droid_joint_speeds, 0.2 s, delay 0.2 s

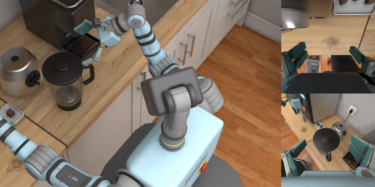R joints 50 24 113 -119 105 -16, 503 -175 1227, 59 56 -58, 75 -65 13, 120. L joints 66 0 45 0 -111 0, 552 212 1035, 0 0 -100, 0 -100 0, 120. Torso joints 430. Camera -227 510 2401, 32 -46 -83, -80 -59 2

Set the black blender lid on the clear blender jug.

done
